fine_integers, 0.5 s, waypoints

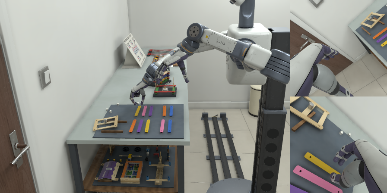R 642 -60 67, -1 0 -100, 99 10 -1, 25, tips 15 27 125, 24 67 126, 7 67 126, -10 40 66, -22 39 59. L 374 388 368, 0 0 -100, -100 0 0, 96, tips 15 12 123, 21 -106 124, 4 -106 125, -13 -107 122, -28 -104 102. Base. Camera 236 1556 761, 20 -91 -37, -98 -20 -6
64232,-6007,6738,-20994,-23292,62,2490,1522,2682,12480,2389,6677,12552,665,6667,12600,-971,4025,6572,-2156,3936,5944,37414,38823,36754,22222,-22204,-12,9600,1510,1201,12308,2107,-10566,12423,401,-10620,12530,-1251,-10690,12154,-2811,-10438,10222,0,0,0

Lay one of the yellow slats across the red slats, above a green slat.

64714,-5035,5102,-21324,-23066,72,2451,1540,2741,12482,2389,6715,12553,664,6673,12597,-971,4027,6576,-2135,3938,5955,37380,38803,36730,22217,-22212,14,9600,1510,1201,12308,2107,-10566,12423,401,-10619,12530,-1251,-10691,12154,-2811,-10437,10222,0,5,0
